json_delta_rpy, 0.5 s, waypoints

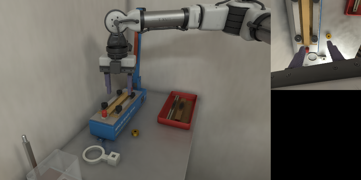R 778 49 161, 0 0 -100, -79 -61 0, 60. Base. Camera 345 405 428, 64 -64 -43, -71 -71 0

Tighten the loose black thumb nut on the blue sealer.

{"arm": {"position": {"x": -81.2, "y": -49.6, "z": 35.6}, "rotation": {"roll": 0.0, "pitch": 0.0, "yaw": -0.3}, "grip": 0.73}}
